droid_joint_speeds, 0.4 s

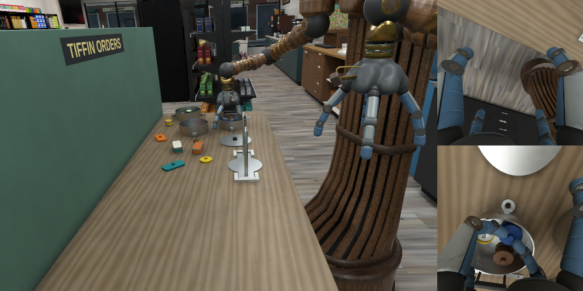R joints 87 69 -108 125 63 -89 88, 475 -404 38, 0 0 -100, 68 -73 -1, 18, tips 0 -19 162, 141 0 160, 0 19 162, -143 0 159. L joints 105 79 -78 133 90 -106 169, 377 538 278, 0 0 -100, 79 -61 0, 195, tips 0 110 179, 110 0 179, 0 -110 179, -110 0 179. Torso joints 346. Base. Camera 863 1109 537, -19 -91 -38, -97 23 -5

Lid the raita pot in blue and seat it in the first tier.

[-0.01, 0.03, 0.06, 0.04, 0.05, -0.05, 0.02, 0.94, 0.000, 0.000, 0.002, -0.001, 0.000, 0.000, 0.000, 0.000, 0.002, 0.002, 0.000, -0.001, 0.00, 0.00, 0.00, 0.00, 0.00, 0.00, 0.00, 0.00, 0.000, 0.000, 0.000, 0.000, 0.000, 0.000, 0.000, 0.000, 0.000, 0.000, 0.000, 0.000, 0.000, 0.000, 0.000, 0.000]
